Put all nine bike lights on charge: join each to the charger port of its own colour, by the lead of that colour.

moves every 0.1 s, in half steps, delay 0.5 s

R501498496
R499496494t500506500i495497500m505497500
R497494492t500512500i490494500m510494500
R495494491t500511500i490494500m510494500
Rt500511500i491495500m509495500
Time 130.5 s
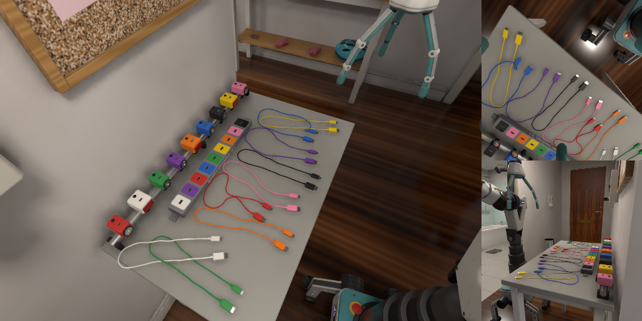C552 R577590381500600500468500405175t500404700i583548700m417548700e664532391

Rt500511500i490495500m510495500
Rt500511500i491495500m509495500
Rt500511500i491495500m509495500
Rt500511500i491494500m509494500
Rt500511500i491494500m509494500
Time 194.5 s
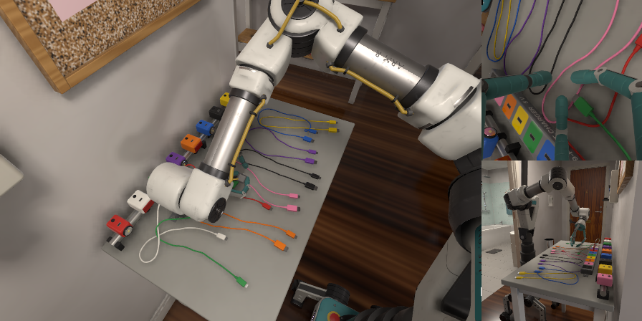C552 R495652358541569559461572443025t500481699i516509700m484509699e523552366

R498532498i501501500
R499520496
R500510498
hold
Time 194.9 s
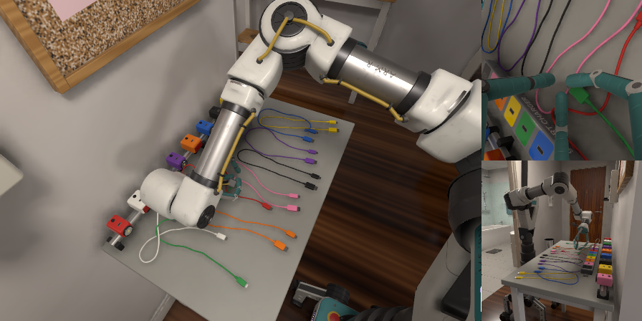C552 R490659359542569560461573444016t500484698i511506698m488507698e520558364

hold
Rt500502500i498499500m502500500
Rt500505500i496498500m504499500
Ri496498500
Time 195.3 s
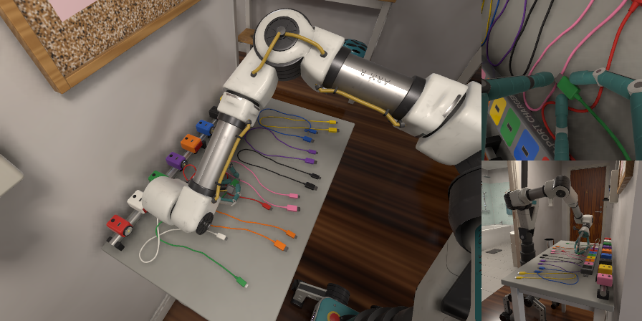C552 R488665360541568560461573444022t500483699i515509699m485509700e518562362

Rt500505500i500501500m500502500
R502500498t500505500
Rt500505500
R502500498t500505500
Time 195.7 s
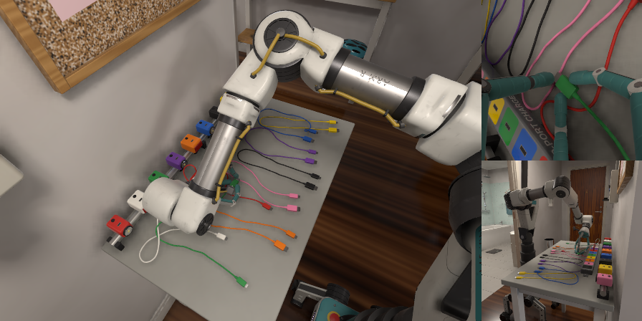C552 R488665360541569560461573444019t500484699i514508699m486506699e518562362

Rt500505500
Rt500505500
Rt500505500
Rt500503499i495498499m504500500
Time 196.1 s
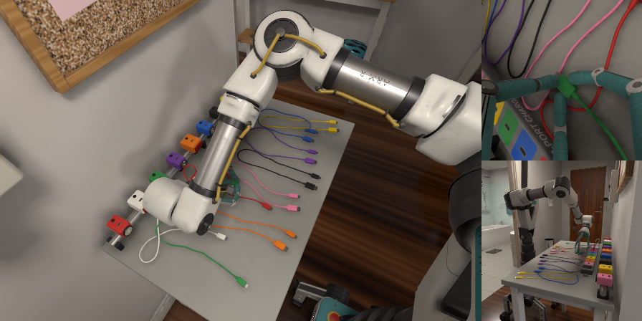C552 R488666360541569560461573444014t500491699i514507699m486506699e518562362

Rt500507497i490495497m510496498
Ri490495497
Rt500508497i489495497m511496497
Rt500508497i488494496m512495496
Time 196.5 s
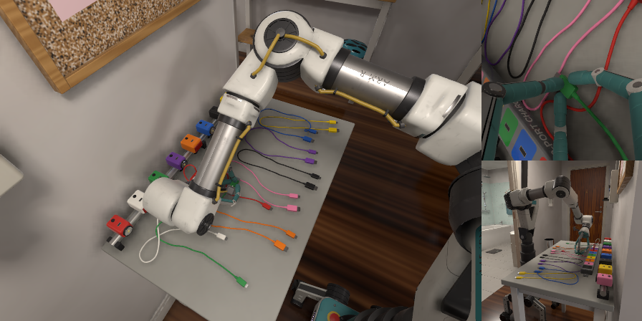C552 R488666360541569560461573444010t500497700i514507699m486506699e518562362

Rt500509496i486493495m514494495
Rt500510496i485493494m515494494
Rt500511496i483492494m516493494
hold
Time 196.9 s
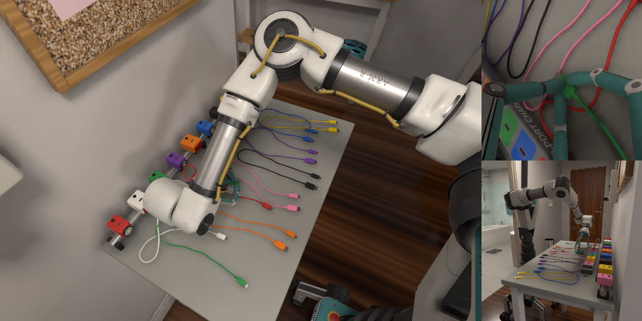C552 R488666360541569560461573444007t500499699i513506699m487505699e518562362

hold
R499490494500502500500
R501480492500504500500
R504468483500508500500
R506458473502514500500
R512454460502522500500
R515456451500530500500
R518458443500536500500
R521462436500540500500
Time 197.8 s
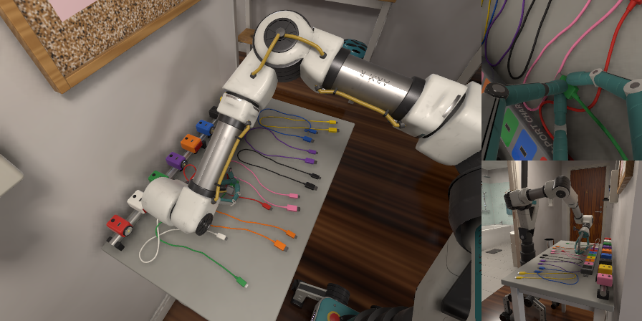C552 R488665359542569559461573444006t500503698i511505699m489504699e518562362

R518466433500542500500e489490477
R518472429500542498500
R514476429500544498500
R512480430500544498500
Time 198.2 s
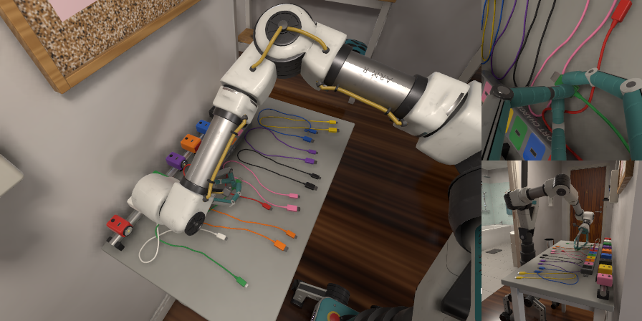C552 R490658354548568555455573449008t500510695i510501699m489501698e518559361

R508484428500544500500
R506486428500544500500
R504490429500544500500
R500492429500544500500
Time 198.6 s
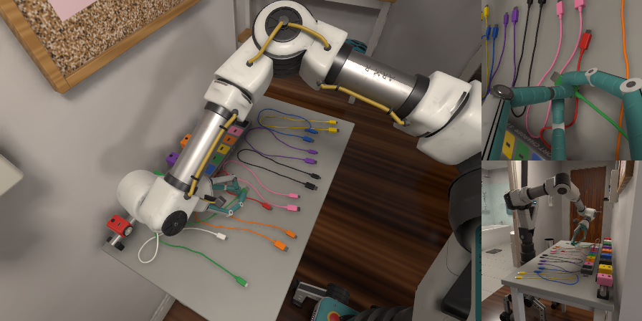C552 R494652342560569542444573461008t500510695i510501699m489501698e517557358

R496496430500544500500e492506489
R494500428500544500500e492504487
R490502429500544500500
R486504429500544500500
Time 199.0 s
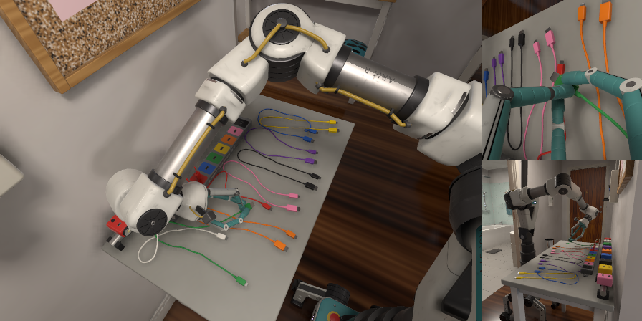C552 R497650329569568525436573477008t500510695i510501699m489501698e515557355

R482506432500544500500
R480510432500544500500
R478516432500544500500
R474518435500544500500e500542514
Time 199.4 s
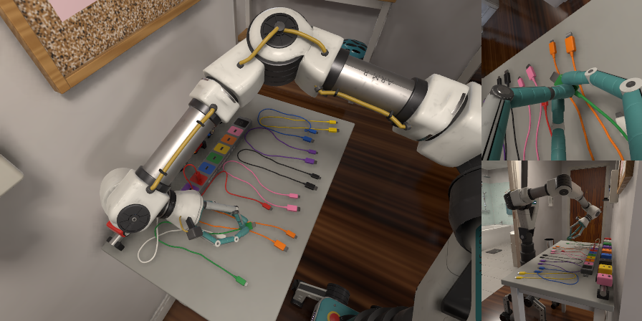C552 R497649316573568507432573494008t500510695i510501699m489501698e514558354

R472522435498544500500e504560526
R471528438498544500500e504564526
R472532444500540500500e505562521
R472534447500536500500e502560514
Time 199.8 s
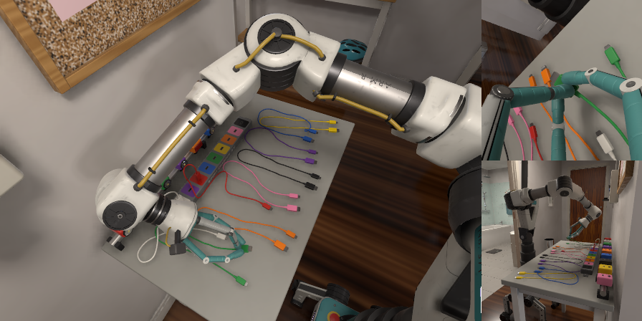C552 R494650303572568488433573512008t500510695i510501699m489501698e513560353

R478536457500528502500e501552510
R485538466500522502500e501540506
R490536475500516502500e500530502
R497530482e497520496
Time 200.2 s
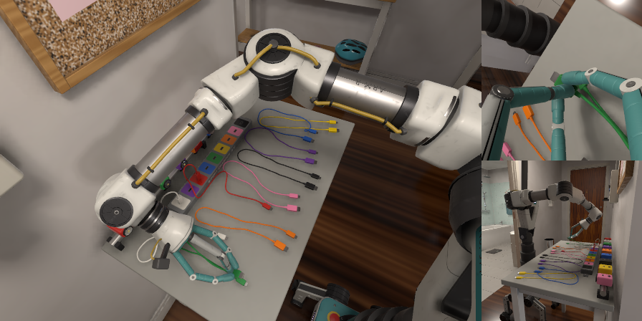C552 R489654291567568470438573528008t500510695i510501699m489501698e513567355

R501518490t500492502i491500497m510500497
Rt500479504i501505499m500505499
Rt500470505i511510502m490510502
Rt500473505i510511502m490511502
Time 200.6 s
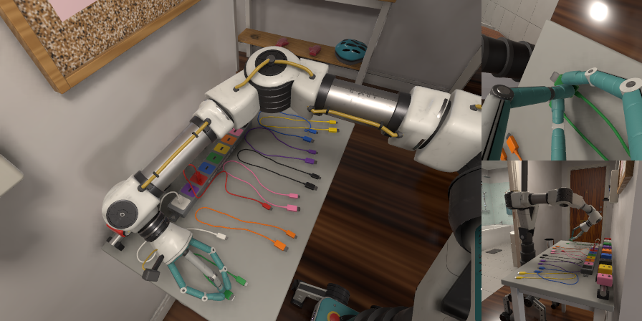C552 R484661282560568458444573539008t500510695i510501699m489501698e513576357

Ri508510503
Ri507510503
Rt500499500i503506501
Ri501502500
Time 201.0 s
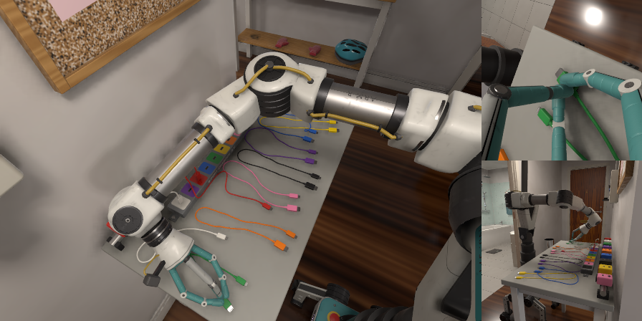C552 R484665280558568456446573542003t500506694i509500697m491500697e513578357

hold
R500498498
Ri500501500
hold
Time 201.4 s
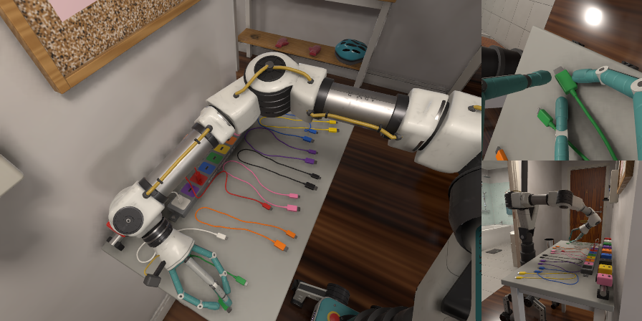C552 R484665280558568456446573541030t500479699i519511700m481511699e513578357

R502496498
R502494498
Ri500499500
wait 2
R500488498
R502476498
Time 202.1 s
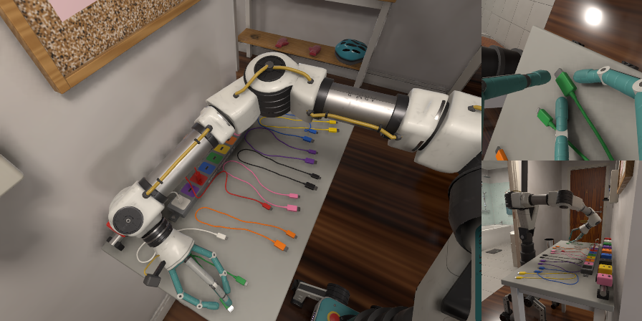C552 R484665280558568456446573541031t500479699i519512700m481511699e513578357

R507460503
R515448508
R527432516500498500500
R540418524
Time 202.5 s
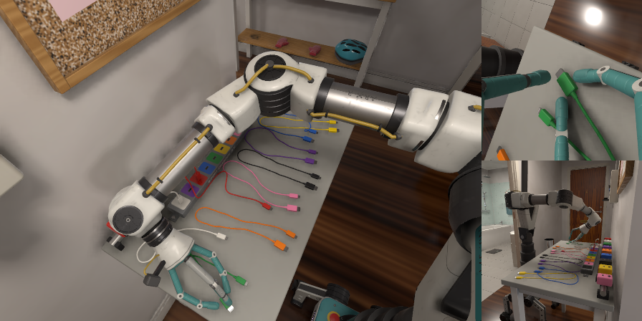C552 R484664280558568456446573541030t500479699i519511700m481511699e513578357

R556410536500496500500e545462562
R570412548500496498500e559466574
R583426559500494498500e568466577
R590444566
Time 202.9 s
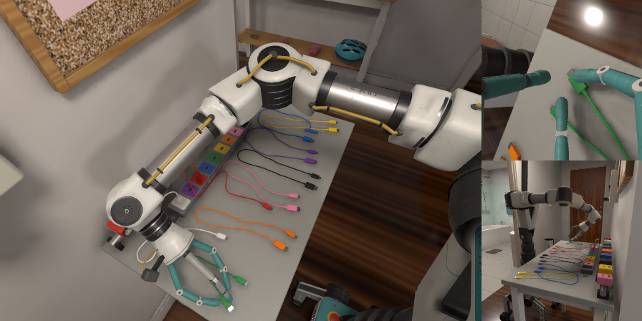C552 R485658281558568456446573541030t500479699i519511700m481511699e514575359

R596478565500494500500
R596510561
R582544549500496498500
R563560533500496498500
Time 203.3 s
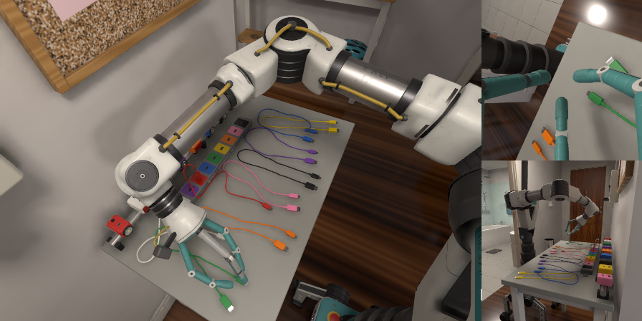C552 R495643288559568457445573541030t500479699i519511700m481511699e522567369

R543564516e517530518
R525554504
R514534500502498500500
R506516497
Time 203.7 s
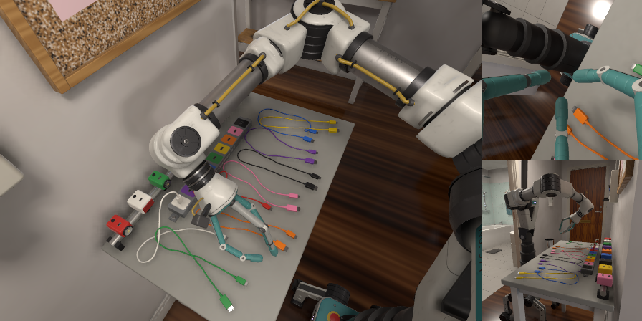C552 R511640300559569458443573539030t500479699i519511700m481511699e535563383

hold
hold
hold
R501502506t500501500i498499500m501499500
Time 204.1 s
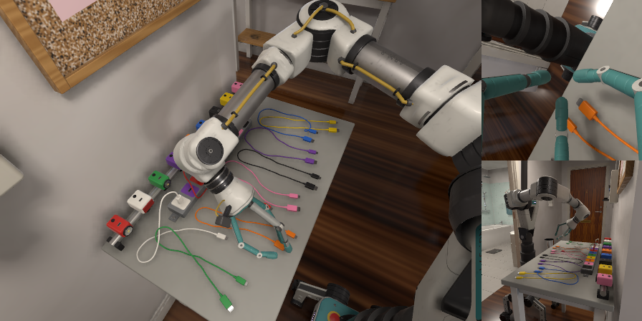C552 R518651304561568459444573538030t500479699i519511700m481511699e540567387

R502510514t500505499i493496498m506496498
R502520526t500502500i498499500m501499500
R503530532t500503499i496498499m503499499
R503538532t500499501i502501501m498501501
R502544528m499501501
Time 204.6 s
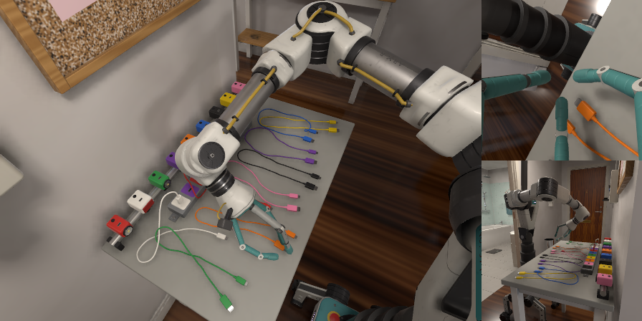C552 R518652304561568460443573538030t500479699i519511700m481511699e539568387

R503544518
R501542508i501501500
R502532502
R500522498
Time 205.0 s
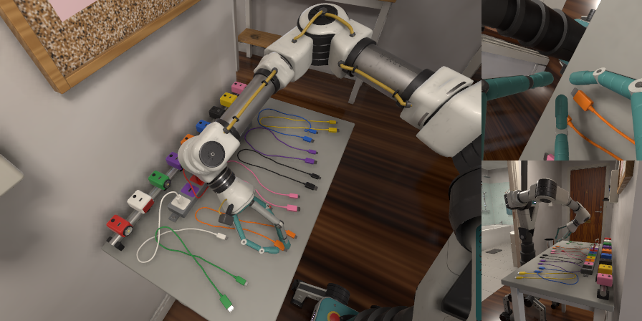C552 R518656308561568460443573538021t500482699i514508699m485509698e541570389

hold
hold
hold
R502500498t500506500i496499501m504499501
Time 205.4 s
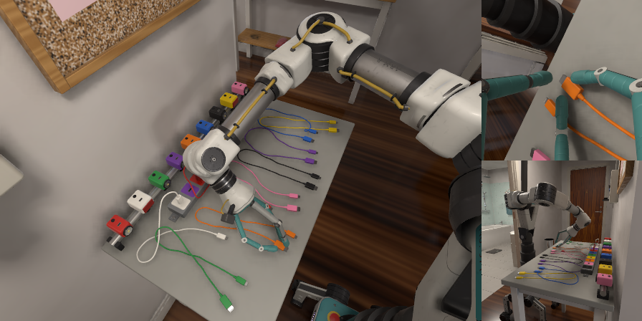C552 R519663312561568459443573538025t500481700i516510699m483510699e542575390

Re498496498
Rt500506500i496498500m505498500
R501500496t500506500i499500500m501500500
Rt500506500
Rt500506500i499501500
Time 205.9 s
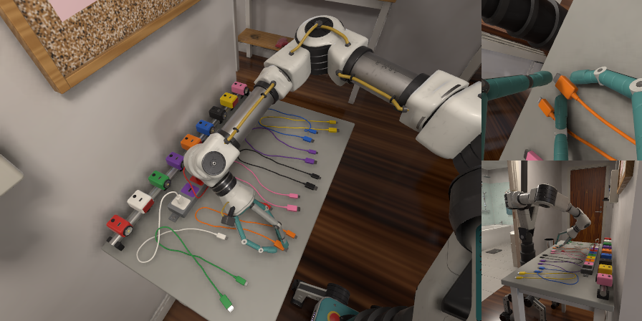C552 R518665312561568460443573538024t500481700i516508699m483508699e541576389

Rt500506500
Rt500503498i494498498m507498498
Rt500505497i489495496m512495496
Rt500509495i483492493m518492493
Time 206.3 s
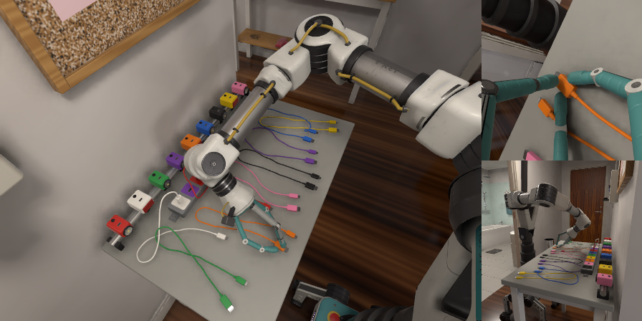C552 R518666312561568460443573538014t500491700i514507700m486506700e541576389

hold
Rt500506498i483493494
hold
Rm517493494
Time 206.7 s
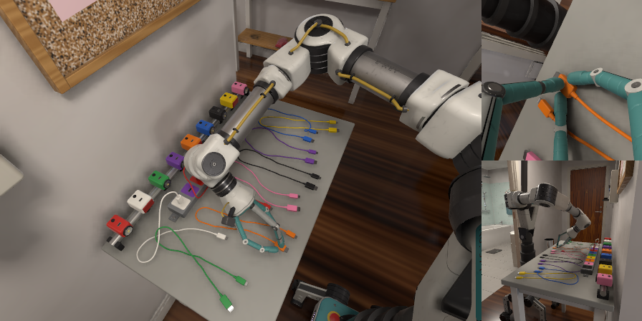C552 R518666312561568460443573538008t500497698i513506699m487505700e541576389

Ri483494494
R502500498m518494494
Rt500505498
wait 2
R502494498
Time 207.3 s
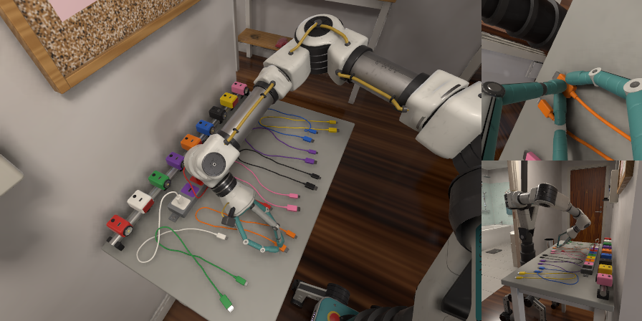C552 R518666312561568460443573538005t500500697i512505699m488504699e541576389

R502488498i482495493m518495493
R502476498500500502500
R500462498503500504500t500504498
R500446500505500507500i482495494
R501428504508498511500
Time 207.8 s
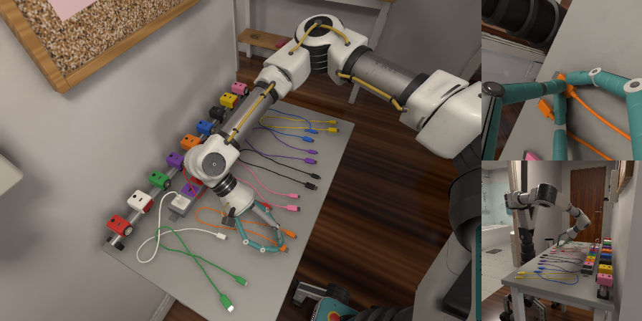C552 R518666312561568460443573538005t500500697i512505699m488504699e541576389

R501414510512498516500t500504499e534428513
R502402516516498524500
R501396524520498527500i481495493m519496493
R501394534521498531500
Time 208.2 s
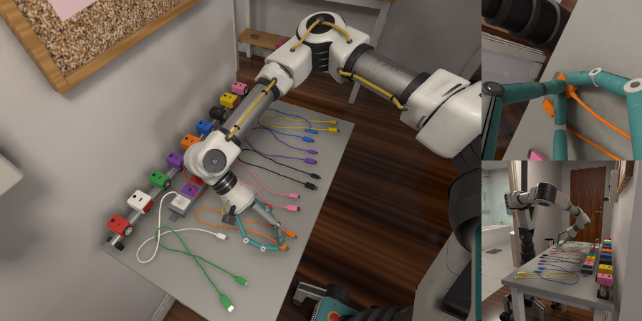C552 R519663312560569460443573538005t500500697i512505699m488505699e542574390

R499398549523498533500i482496494
R496406559523496533500t500503499
R496416571523496533500i481496493e585448518
R493428580523496533500e589456517
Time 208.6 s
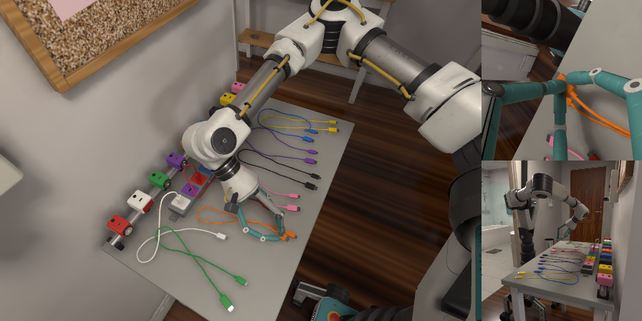C552 R518650314554577465436564542005t500500697i512505699m488505699e547563392

R491444588521498533500
R489458593521498533500
R488472599523498533500
R484486601523496535500t500502499
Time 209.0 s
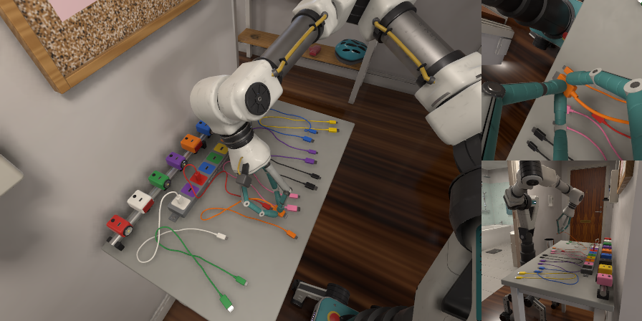C552 R517634323538589476425545548005t500500697i513505699m488505699e560549395

R482500602523496535500
R483512604521496533500
R479526604521498531500e580552523
R475538603521498531500t500502500m519496493e573552518
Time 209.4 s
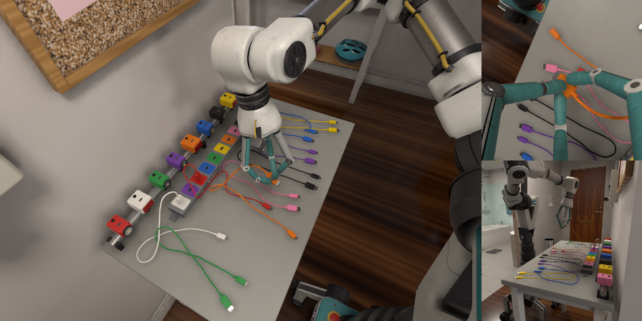C552 R514624338519597488417523551005t500500697i512506699m488505699e575544398

R472550601518498530500
R469558595518498530500
R468564587519498532500
R471566575521498533500
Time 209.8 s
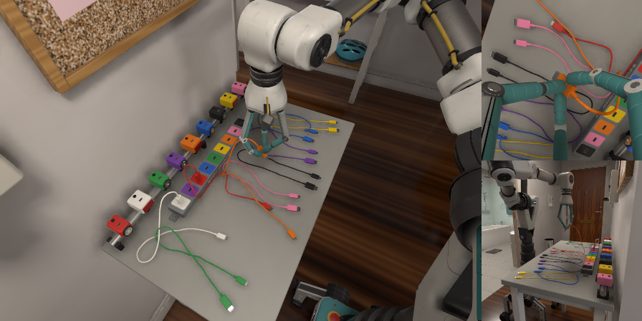C552 R509624357499600500414499551005t500499697i512505699m488505699e589549403

R476558556521498533500
R483546537519498532500
R487532524516498528500
R492522513514498524500
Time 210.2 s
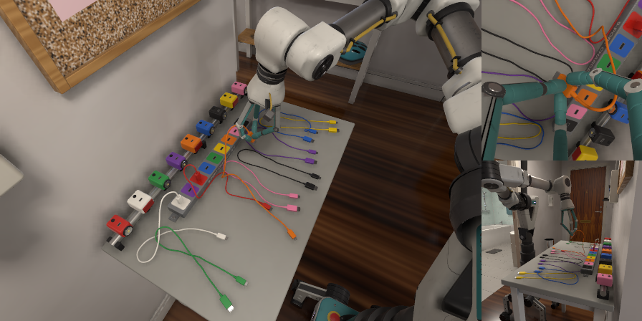C552 R503632376481598510415479548005t500499697i512505699m488505699e600558406

Ri480496493m520496493
Rt500501500
R500498498
hold
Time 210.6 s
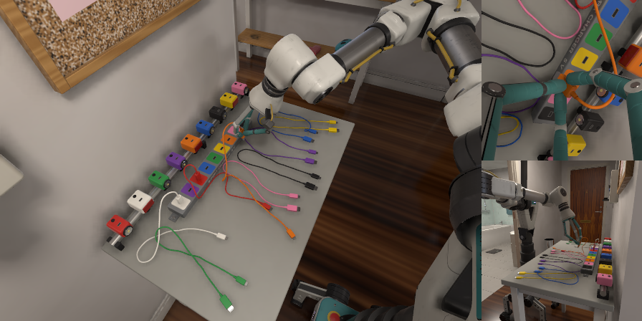C552 R497642388463591520421458544005t500499697i512505699m488505699e608568407

hold
hold
hold
hold
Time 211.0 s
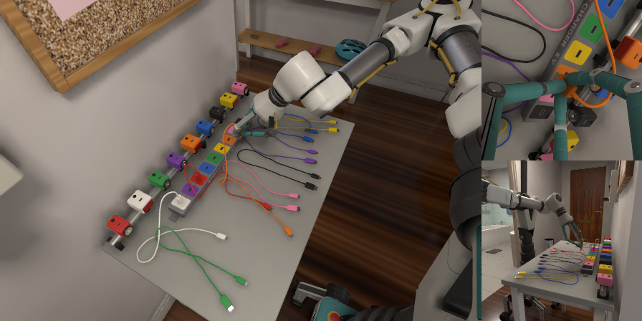C552 R495645390454585525425448541005t500499698i512505699m488505699e612573407

hold
Rm520497493
hold
hold
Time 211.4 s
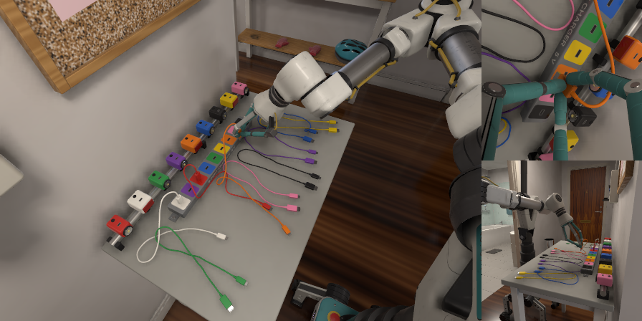C552 R495645390454585525425447541005t500499698i512505699m488505699e613573407

hold
hold
R494502487
R489510479502500502500
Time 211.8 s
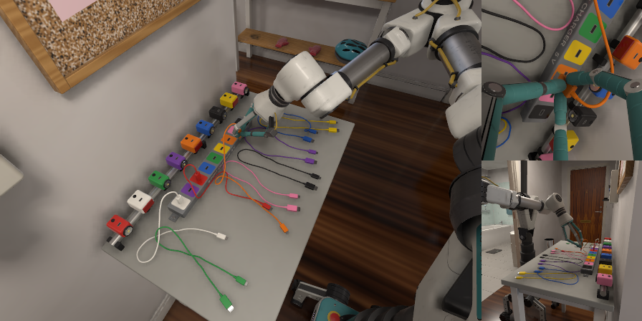C552 R495645390454585525425447541005t500499698i512505699m488505699e613573407

R485528478505500507500t500501500
R486544486508500515500
R489556494511500521500
R492560497514500524500
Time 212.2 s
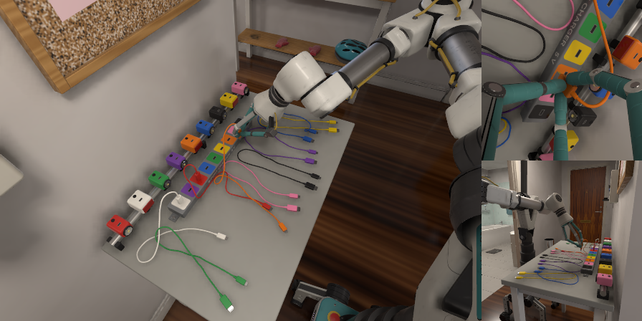C552 R495645390454585525425447541005t500499698i512505699m488505699e613573407

R492556499513500522500
R494550499511500519500
R494538499
R494528501503498506500
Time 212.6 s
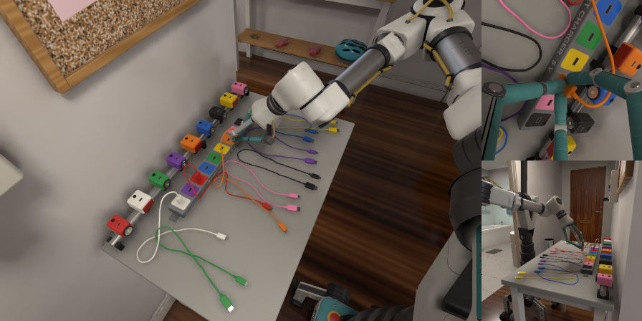C552 R493649388451583527427444540006t500499698i512505699m488505699e610574407

R492516501
R490508503
R492502501500500502500i479497493
R496498499
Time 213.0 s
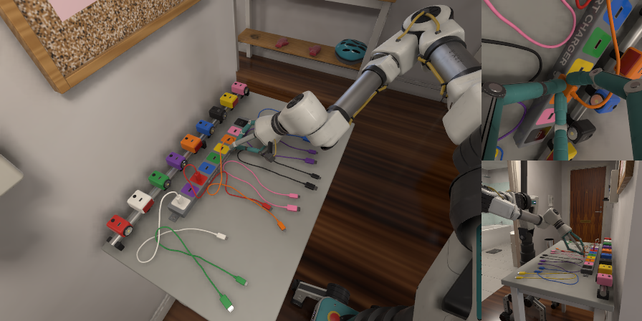C552 R491658388441574533435433535006t500499698i512505699m488505699e610582407

hold
Rt500501500
hold
hold
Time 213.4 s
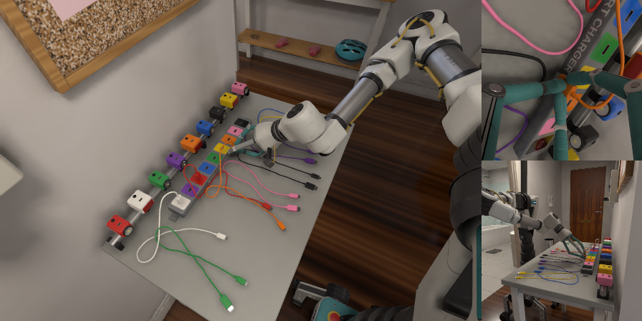C552 R489662389439572533437431534006t500499698i512505699m488505699e609584407

R494494501i490498497m510498497
R492490503t500501500i500500501m500500501
R490488503t500499500i501501500m499501500
R488486504500500500500t500499500i501502500m499502500
R486486504500500498500t500499499i501502499m499502499
R487488506497500494500t500500499i502502499m498502499
R485488508494500487500t500493499i504503500m496503500
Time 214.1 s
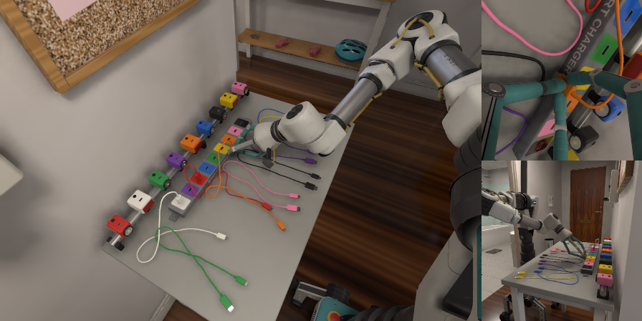C552 R489662389439572533437430534006t500499698i513505699m488505699e609584407

R481488509489500479500t500492500i502503501m497503501
R479488509486500474500t500493500i500501500m500502500
R481490507484500472500t500496501i498500500m503500500
R486492504489500479500i497499500
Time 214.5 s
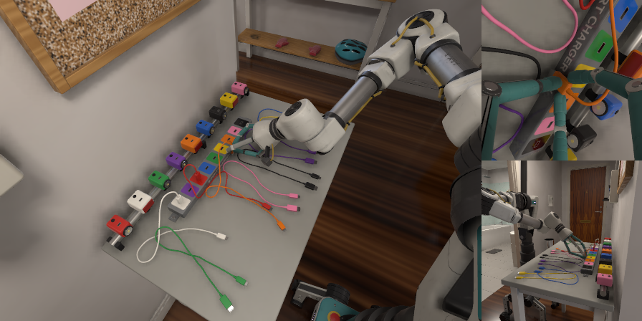C552 R488661390439572533437431535013t500492699i515506699m485506700e608583407

Rm502499500
Rt500503500
Rt500500499i498499500m503499500
Rt500501500i496498500m505498500
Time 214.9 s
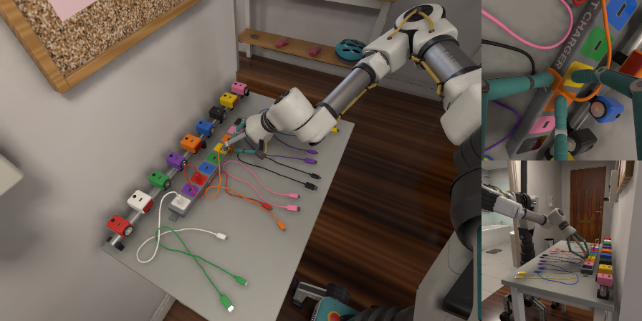C552 R486660391447580529430440538025t500482699i517509700m483509700e604579408

Rt500501500i496498500m504497500
Rt500501500i496498500m504497500
Rt500501500i496498500m504497500
Ri496498500m505498500
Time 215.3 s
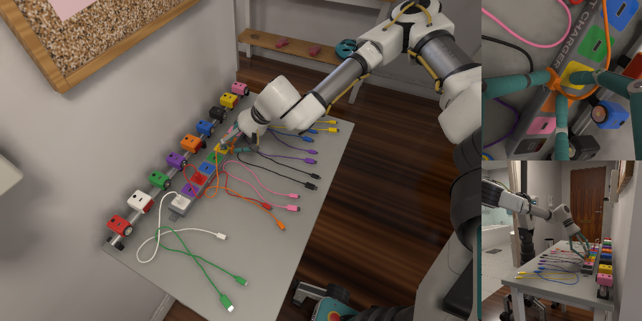C552 R485660391455586525425448541024t500478700i514508699m485508700e600576408

Rt500501500i496497500m505498500
Ri496497500m505497500
Ri495497500m505497500
Ri494498500m505497500
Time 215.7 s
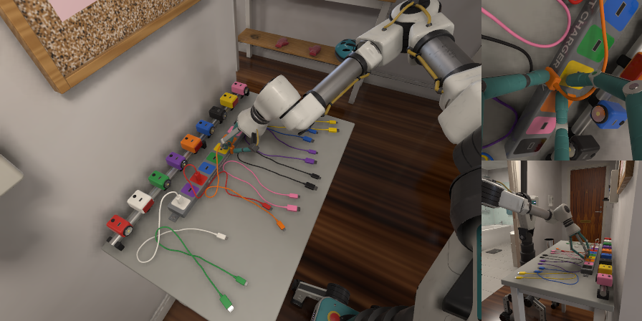C552 R485660391455586525425448541017t500477700i510506699m490505700e599576408

Ri493498499m506498499
Rt500505499i493497497m507497497
Rt500510497i488494494m513494494
hold
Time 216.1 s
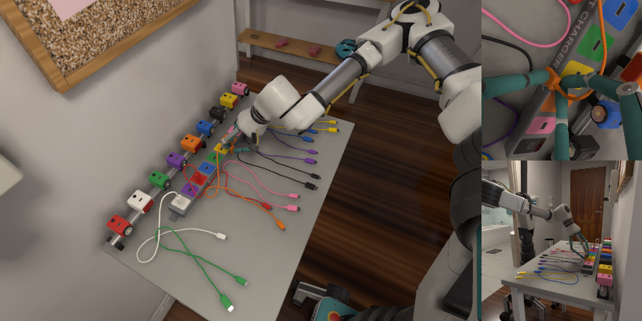C552 R485660391455586525425448541010t500477700i506502700m496502700e599576408

Rt500508498i488496495
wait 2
R500498498
hold
R502498498
R504494497
R508480497497500494500
R514462496495500491500
R516442502491500483500
R520430513489500477500t500507498
R515428532486500474500t500508498i486495494m514494494e495452497
